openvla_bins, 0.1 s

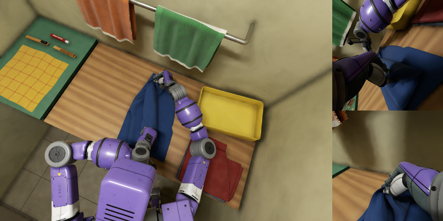R -60 -181 1023, -69 2 72, 25 -93 27, 0, tips 14 37 125, 22 51 126, 2 49 125, -13 47 121. L -102 130 895, -36 10 93, -54 79 -30, 0, tips 16 -36 125, 22 -51 126, 7 -52 126, -12 -47 122. Base. Camera 987, 5 -33 -94

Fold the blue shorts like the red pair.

127 127 125 129 131 129 0 128 128 128 128 128 128 128 128 128 128 128 128 124 125 123 129 130 126 0 128 128 128 128 128 128 128 128 128 128 128 128 128 128 128
